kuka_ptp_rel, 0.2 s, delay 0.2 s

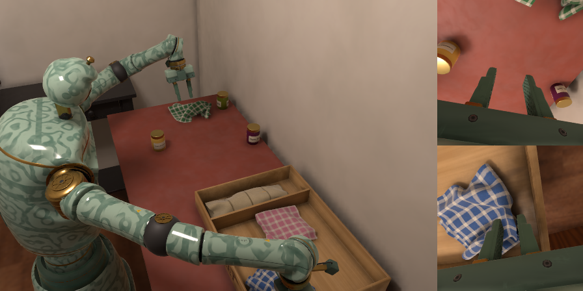R joints 118 56 -114 29 -99 103 -61, 576 -631 69, 14 8 -99, 1 -100 -8, 22. L joints 103 49 -61 89 144 -131 -1, 572 268 174, 9 -26 -96, 100 0 9, 40. Torso joints 198. Base. Camera 239 -1020 906, 28 75 -60, 93 -35 -1

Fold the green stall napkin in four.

R: PTP_REL {A1 4.33, A2 -0.69, A3 -1.72, A4 3.38, A5 -3.07, A6 3.71, A7 2.18}
